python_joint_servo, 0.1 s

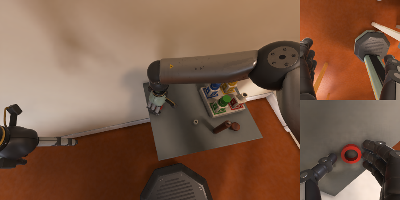R joints 97 2 -120 74 -62 14 33, 569 -3 23, 0 0 -100, -65 76 0, 48, tips 0 -34 145, 23 32 146, 0 32 146, -23 32 147. L joints -10 132 15 123 -65 34 -130, 411 381 277, 0 0 -100, 0 -100 0, 126, tips 0 76 145, 23 -74 147, 0 -74 147, -23 -74 147. Torso joints 692. Base. Camera 295 65 707, 41 -4 -91, -22 -97 -6
right.servo_j([1.685, 0.036, -2.099, 1.292, -1.089, 0.249, 0.576])
right.gripper.move(0.048)
right.move_thumb(0.000, -0.034, 0.145)
right.move_index(0.023, 0.032, 0.146)
right.move_middle(0.000, 0.032, 0.146)
right.move_ring(-0.023, 0.032, 0.147)
left.servo_j([-0.171, 2.300, 0.257, 2.153, -1.142, 0.594, -2.264])
left.gripper.move(0.126)
left.move_thumb(0.000, 0.076, 0.145)
left.move_index(0.023, -0.074, 0.147)
left.move_middle(0.000, -0.074, 0.147)
left.move_ring(-0.023, -0.074, 0.147)
torso.move(0.692)
base.move(0.000, 0.000, 0.000)

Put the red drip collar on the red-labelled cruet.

right.servo_j([1.678, 0.034, -2.101, 1.288, -1.084, 0.243, 0.574])
right.gripper.move(0.028)
right.move_thumb(0.000, -0.023, 0.145)
right.move_index(0.023, 0.021, 0.146)
right.move_middle(0.000, 0.021, 0.146)
right.move_ring(-0.023, 0.021, 0.147)
